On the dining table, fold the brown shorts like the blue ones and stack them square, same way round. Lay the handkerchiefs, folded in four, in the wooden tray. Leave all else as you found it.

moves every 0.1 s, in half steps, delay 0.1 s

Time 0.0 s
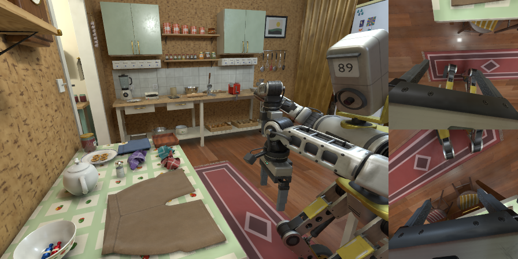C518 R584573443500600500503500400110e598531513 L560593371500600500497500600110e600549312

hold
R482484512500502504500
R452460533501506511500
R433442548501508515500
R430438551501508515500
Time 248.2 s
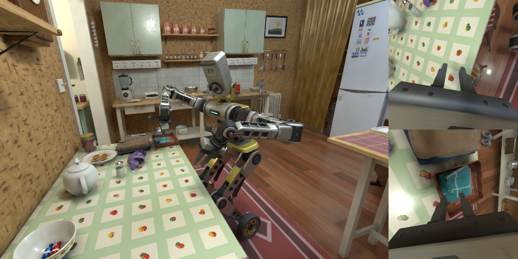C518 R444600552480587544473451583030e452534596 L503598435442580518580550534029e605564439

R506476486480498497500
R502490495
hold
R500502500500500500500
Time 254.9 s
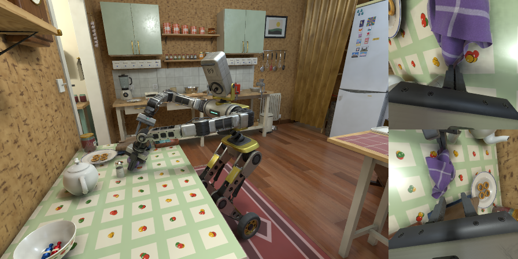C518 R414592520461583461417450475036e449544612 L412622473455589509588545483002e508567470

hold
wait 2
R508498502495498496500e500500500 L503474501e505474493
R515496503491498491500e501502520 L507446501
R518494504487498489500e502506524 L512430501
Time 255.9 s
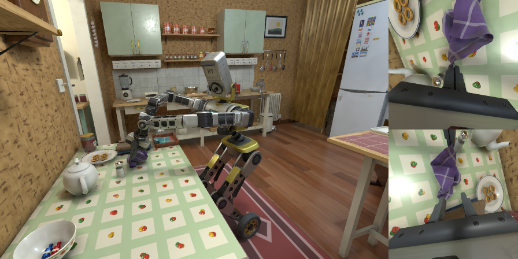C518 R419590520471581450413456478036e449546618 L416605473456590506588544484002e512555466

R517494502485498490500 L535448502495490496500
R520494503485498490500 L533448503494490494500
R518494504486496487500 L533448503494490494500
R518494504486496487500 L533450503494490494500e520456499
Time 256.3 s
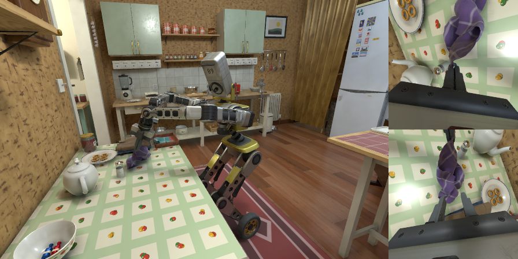C518 R423589521478578441410460481036e450548623 L423594474459591500591541489002e517546462

R517492502487496489500 L533450503494490494500
R518494504487496489500 L534448504494490494500
R518494504487496489500 L535450502495490496500
R518492504487498489500 L537450496493490495500
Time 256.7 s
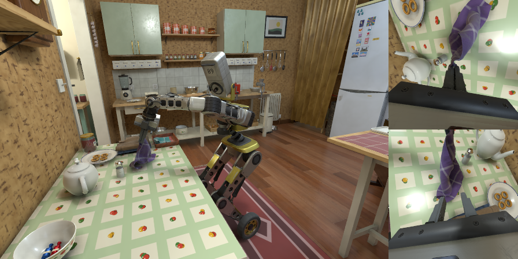C518 R427588522487573433408466481036e451552628 L431583474462592493593537494002e521538462

R519492501485498490500 L540452490493488495500
R518494504485496490500 L543454486494488494500
R519494501487496489500 L544454485493488492500e523466501
R526496493487498489500 L544454485493488492500e525464505
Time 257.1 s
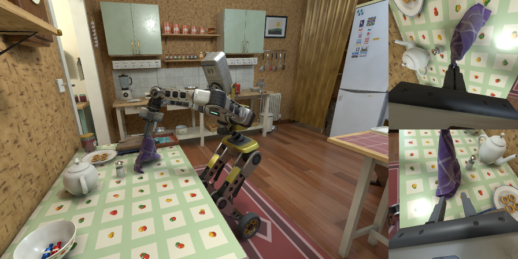C518 R430586522494566425406472483036e452555633 L439573472467593485594534501002e526531461

R534498484487498489500 L544454485493488495500
R537498480487496489500 L544454485494488494500
R536498478487496489500 L543454486493488492500
R536500478484496488500 L543454486492486493500
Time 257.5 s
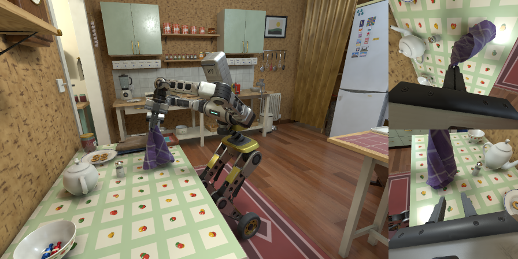C518 R437585519500559419404478483036e452557634 L449563468472594478595530507002e532524461

R539500479484496488500 L544454485492486493500
R537498480487498489500e498504496 L544454485494488494500
R537498480487498489500e498502496 L543454486494488494500
R539498479487496489500 L542456484492488493500
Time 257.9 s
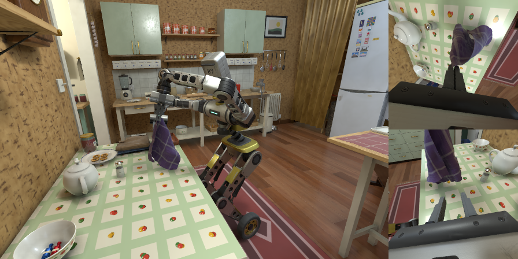C518 R445585514507550413403484483036e452559633 L458553465479593471595527515002e536519462

R537500480487496489500 L542460484492488493500
R536498478485496490500 L541462483493488495500e521478509
R537500480485496490500 L541460483494488494500e520478512
R537500480487498489500 L539460484494486494500
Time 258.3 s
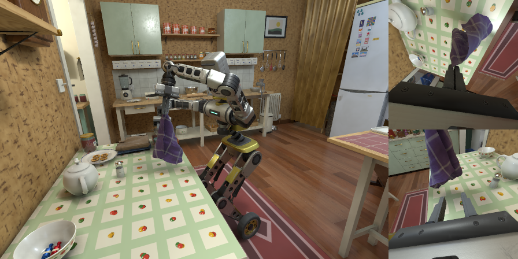C518 R453585510513540409402490482036e451562632 L467544461485592464595524522002e541515463

R537498480487498489500 L537464485493488495500
R539498479487496489500 L527474488495492496500
R537498480485496490500 L519482492498496496500
R535498481485496490500 L512488493499496498500
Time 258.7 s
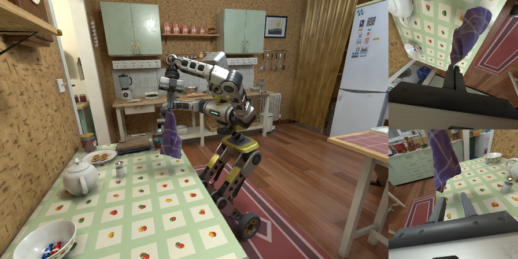C518 R461585505518529406402496480036e450564629 L473537459491591460594521528002e544511464

R533500482487498489500 L511490494497496499500
R521500489492498493500 L507494496
R507498496
hold
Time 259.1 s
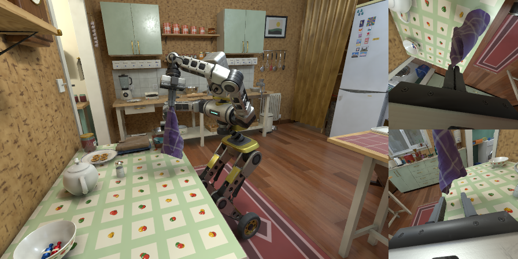C518 R466584502521521404402500479036e449567626 L475536457493591458593521529002e545511465

R500500500
hold
hold
hold
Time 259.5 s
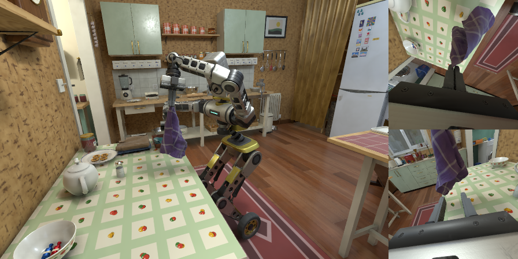C518 R466584502521521404402500479036e449568626 L475536458493591458593521529002e545511465

hold
hold
hold
hold
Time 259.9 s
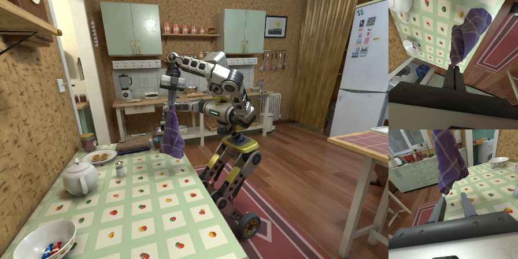C518 R466584502521521404402500479036e449568626 L475536458493591458593521529002e545511465

hold
hold
hold
hold
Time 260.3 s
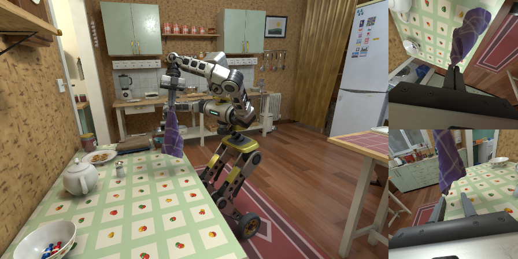C518 R466584502521521404402500479036e449568626 L475536458493591458593521529002e545511465

hold
hold
hold
hold
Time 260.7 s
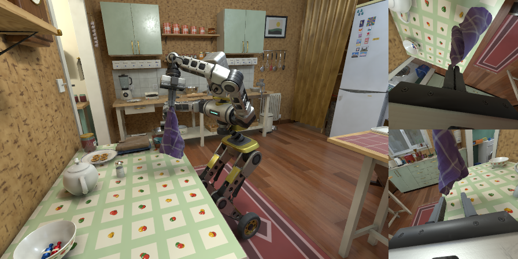C518 R466584502521521404402500479036e449568626 L475536458493591458593521529002e545511465

hold
hold
hold
hold
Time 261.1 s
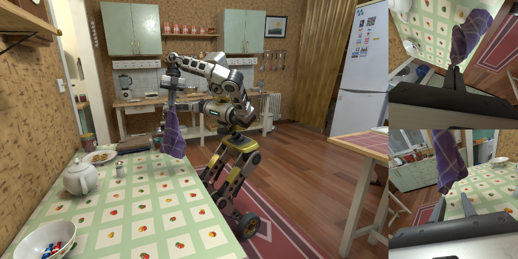C518 R466584502521521404402500479036e449568626 L475536458493591458593521529002e545511465

hold
hold
hold
hold
